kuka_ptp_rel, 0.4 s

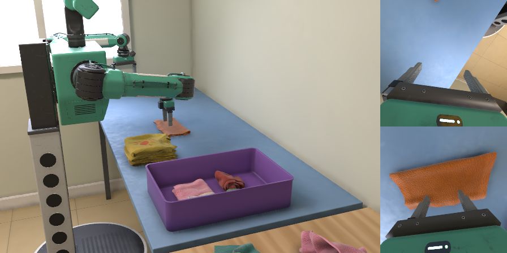R joints 79 -10 -99 77 81 -80 86, 487 203 43, 0 0 -100, 5 -100 0, 73. L joints 75 106 -69 130 97 -93 -52, 329 508 234, -1 1 -100, -97 -24 0, 110. Torso joints 634. Base. Camera -58 -1732 740, 31 89 -34, 94 -33 -2

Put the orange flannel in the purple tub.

R: PTP_REL {A1 -1.48, A2 -0.16, A3 -0.88, A4 -1.18, A5 -1.12, A6 1.07, A7 -0.61}
